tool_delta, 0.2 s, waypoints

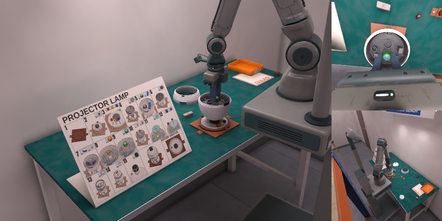R 166 657 1290, 1 100 0, 61 -1 79, 24. Base. Camera 790, -2 48 88, 100 5 0

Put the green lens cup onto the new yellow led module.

R500500503500500500476 B500500500
